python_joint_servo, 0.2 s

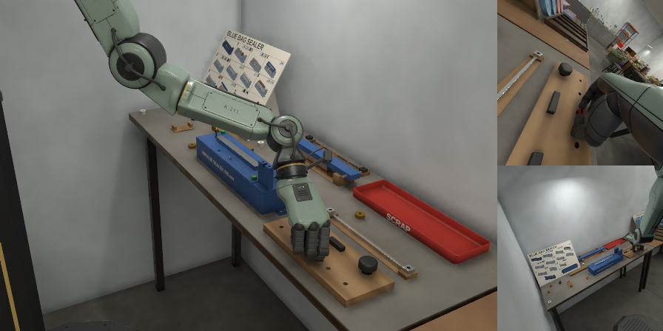R joints 42 20 52 -44 -61 86, 415 -466 16, -2 -7 -100, -33 -94 8, 5, tips 22 38 128, 24 72 131, 8 52 90, -13 48 80. Torso joints 811. Base. Camera -225 -1154 671, 51 74 -43, 83 -56 2
arm.servo_j([0.735, 0.352, 0.901, -0.765, -1.067, 1.498])
arm.gripper.move(0.005)
arm.move_thumb(0.022, 0.038, 0.128)
arm.move_index(0.024, 0.072, 0.131)
arm.move_middle(0.008, 0.052, 0.090)
arm.move_ring(-0.013, 0.048, 0.080)
torso.move(0.811)
base.move(0.000, 0.000, 0.000)

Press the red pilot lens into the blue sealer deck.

arm.servo_j([0.735, 0.355, 0.890, -0.770, -1.063, 1.505])
arm.gripper.move(0.001)
arm.move_thumb(0.022, 0.040, 0.129)
arm.move_index(0.024, 0.066, 0.131)
arm.move_middle(0.008, 0.052, 0.089)
